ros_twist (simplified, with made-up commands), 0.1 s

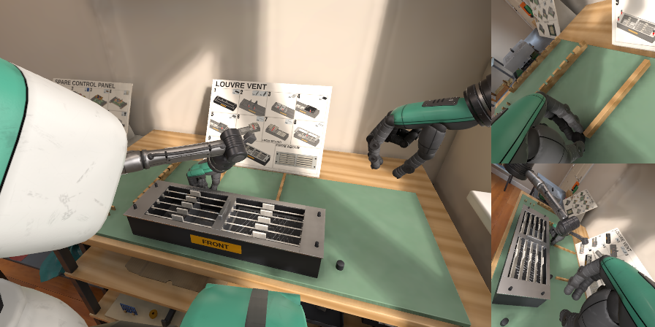R 426 -402 263, 11 15 -98, 53 83 19, 20, tips 15 29 125, 23 64 125, 7 64 126, -10 40 66, -21 40 59. L 612 -16 30, 2 5 -100, -44 -90 -5, 8, tips 15 -37 124, 24 -60 126, 6 -59 125, -10 -40 62, -21 -39 56. Base. Camera 24 -216 499, 84 12 -52, 14 -99 -1

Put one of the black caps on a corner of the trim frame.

right_twist: {linear: {x: 0.000, y: 0.000, z: 0.000}, angular: {x: 0.00, y: 0.00, z: 0.00}}
right_gripper: {position: 0.020}
right_thumb: {thumb_x: 0.000, thumb_y: 0.000, thumb_z: 0.000}
right_index: {index_x: 0.000, index_y: 0.000, index_z: 0.000}
right_middle: {middle_x: 0.000, middle_y: 0.000, middle_z: 0.000}
right_ring: {ring_x: 0.000, ring_y: 0.000, ring_z: 0.000}
right_little: {little_x: 0.000, little_y: 0.000, little_z: 0.000}
left_twist: {linear: {x: 0.001, y: 0.000, z: 0.023}, angular: {x: 0.00, y: 0.00, z: 0.00}}
left_gripper: {position: 0.000}
left_thumb: {thumb_x: 0.000, thumb_y: 0.000, thumb_z: 0.000}
left_index: {index_x: 0.000, index_y: 0.000, index_z: 0.000}
left_middle: {middle_x: 0.000, middle_y: 0.000, middle_z: 0.000}
left_ring: {ring_x: 0.001, ring_y: 0.001, ring_z: -0.015}
left_little: {little_x: -0.003, little_y: -0.002, little_z: -0.010}
cmd_vel: {linear: {x: 0.000, y: 0.000}, angular: {z: 0.00}}
